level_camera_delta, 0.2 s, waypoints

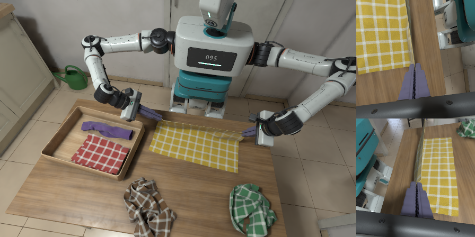R -51 677 502, 79 61 4, -16 26 -95, 3. L 343 675 426, -11 91 40, 16 -38 91, 2. Base. Camera 800, 5 80 59, 100 -6 0

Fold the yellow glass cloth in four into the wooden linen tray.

R497504482500500501498 L497503479501500499498 B500500500
